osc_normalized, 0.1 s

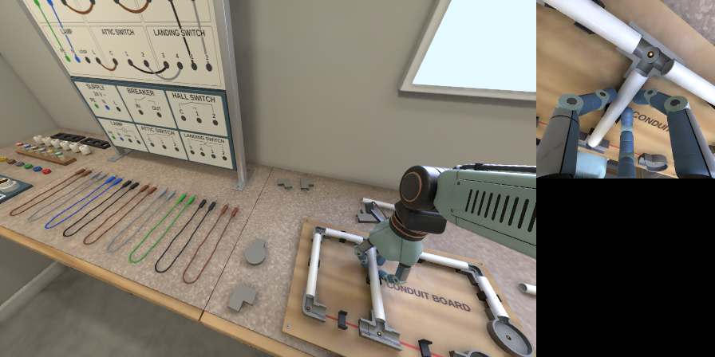R 322 -7 33, -4 0 -100, -14 -99 1, 23, tips 0 -22 146, 15 11 144, -14 11 145. Base. Camera 87 224 483, 75 12 -65, 16 -99 0

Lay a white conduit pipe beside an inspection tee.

[0.000, 0.000, 0.066, 0.000, 0.000, 0.000, 0.61, 0.000, 0.000, 0.000, 0.000, 0.000, 0.000, 0.000, 0.000, 0.000, 0.000, 0.000, 0.000]
